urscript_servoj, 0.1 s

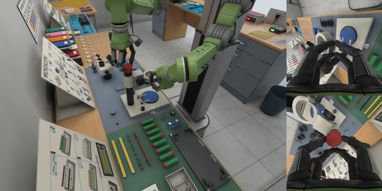R joints -35 47 6 53 129 136 128, 561 136 253, -1 0 -100, 81 59 0, 33, tips 18 -24 146, 18 24 146, -18 6 145, -18 -3 146. L joints 27 -8 38 68 160 152 11, 436 201 170, -1 -71 -71, 1 71 -71, 0, tips 19 7 146, 18 -6 146, -18 -6 146, -18 7 146. Torso joints 835. Base. Camera 724 672 614, -31 -65 -70, -90 43 0
servoj([-0.6040, 0.8289, 0.0999, 0.9323, 2.2582, 2.3688, 2.2329]) # right
rq_move(189) # right
set_thumb([0.018, -0.024, 0.146]) # right
set_index([0.018, 0.024, 0.146]) # right
set_middle([-0.018, 0.006, 0.145]) # right
set_ring([-0.018, -0.003, 0.146]) # right
servoj([0.4679, -0.1457, 0.6668, 1.1847, 2.7878, 2.6597, 0.2002]) # left
rq_move(255) # left
set_thumb([0.019, 0.007, 0.146]) # left
set_index([0.018, -0.006, 0.146]) # left
set_middle([-0.018, -0.006, 0.146]) # left
set_ring([-0.018, 0.007, 0.146]) # left
set_torso([0.835])
set_base([0.000, 0.000, 0.0000])

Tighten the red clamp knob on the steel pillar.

servoj([-0.6049, 0.8287, 0.0997, 0.9333, 2.2557, 2.3721, 2.2489]) # right
rq_move(219) # right
set_thumb([0.018, -0.007, 0.139]) # right
set_index([0.020, -0.002, 0.134]) # right
set_middle([-0.018, -0.018, 0.130]) # right
set_ring([-0.018, 0.021, 0.130]) # right
servoj([0.4673, -0.1465, 0.6666, 1.1859, 2.7884, 2.6591, 0.2013]) # left
set_thumb([0.019, 0.004, 0.145]) # left
set_index([0.018, -0.003, 0.145]) # left
set_middle([-0.018, -0.004, 0.144]) # left
set_ring([-0.018, 0.003, 0.144]) # left
set_base([0.000, 0.000, -0.0002])
